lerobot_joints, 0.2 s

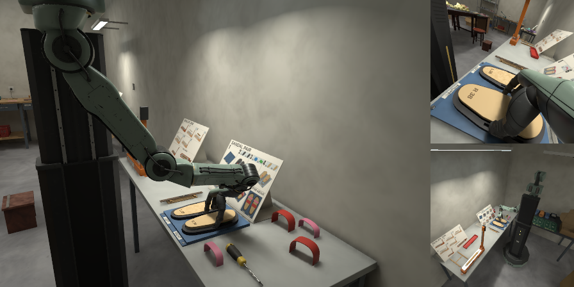R joints -81 28 55 35 -103 -90, 46 462 48, 0 -31 -95, -100 2 -1, 50, tips 20 9 149, 19 103 150, 8 54 76, -13 52 67. Torso joints 771. Base. Camera 952 -52 644, -84 48 -26, 50 87 1
{"j1.pos": -80.8, "j2.pos": 27.7, "j3.pos": 54.7, "j4.pos": 34.7, "j5.pos": -102.8, "j6.pos": -90.4, "grip.pos": 43, "thumb_x.pos": 19.7, "thumb_y.pos": 9.4, "thumb_z.pos": 148.6, "index_x.pos": 19.4, "index_y.pos": 102.9, "index_z.pos": 150.0, "middle_x.pos": 8.0, "middle_y.pos": 54.4, "middle_z.pos": 75.5, "ring_x.pos": -13.3, "ring_y.pos": 52.1, "ring_z.pos": 66.9, "t1.pos": 771.5, "forward.pos": 0.0, "left.pos": 0.0, "turn_left.pos": 0.0}

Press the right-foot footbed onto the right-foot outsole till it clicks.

{"j1.pos": -80.7, "j2.pos": 27.6, "j3.pos": 54.8, "j4.pos": 34.7, "j5.pos": -102.8, "j6.pos": -90.4, "grip.pos": 44, "thumb_x.pos": 19.8, "thumb_y.pos": 8.9, "thumb_z.pos": 148.6, "index_x.pos": 19.4, "index_y.pos": 103.8, "index_z.pos": 150.0, "middle_x.pos": 8.0, "middle_y.pos": 54.0, "middle_z.pos": 75.7, "ring_x.pos": -13.3, "ring_y.pos": 52.2, "ring_z.pos": 66.9, "t1.pos": 771.5, "forward.pos": 0.1, "left.pos": 0.0, "turn_left.pos": 0.0}
